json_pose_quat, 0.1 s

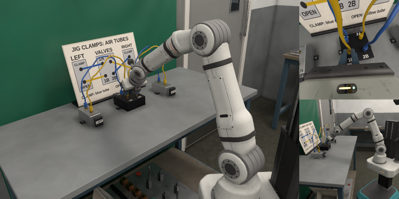R 446 -500 87, 36 -58 -73, -85 -52 0, 12. Base. Camera 348 659 598, -1 -90 -43, -100 2 -3
{"arm": {"position": [0.446, -0.500, 0.087], "rotation": [0.179, 0.811, -0.456, 0.320], "gripper": 0.012}, "base": [0.000, 0.000, 0.000]}

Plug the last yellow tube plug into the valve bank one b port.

{"arm": {"position": [0.446, -0.500, 0.084], "rotation": [0.178, 0.812, -0.457, 0.318], "gripper": 0.000}}
